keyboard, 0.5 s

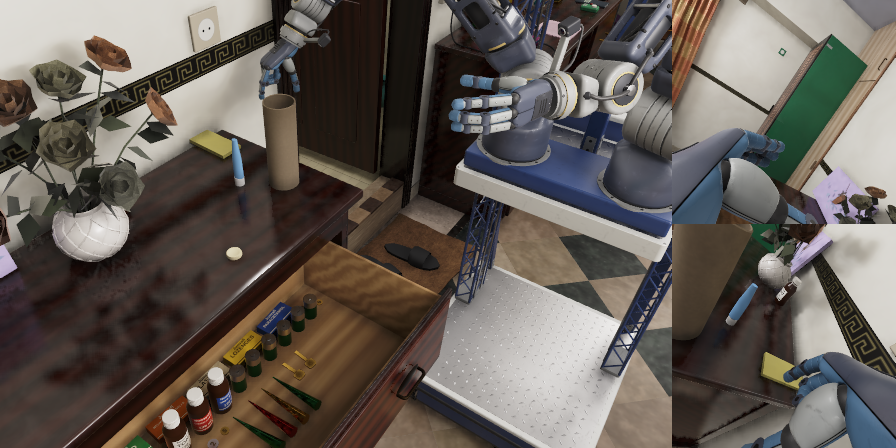R -133 626 1232, 5 99 -10, -90 0 -44, 51, tips 13 -4 104, 13 83 105, 5 37 62, -8 34 55. L 172 353 689, -96 5 28, 28 8 96, 81, tips 13 10 103, 18 -89 104, 3 -89 105, -11 -90 102. Camera 1697, 0 64 76, 100 0 0

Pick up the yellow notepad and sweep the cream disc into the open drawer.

R> a61 f32 s15 i13 q12 j8
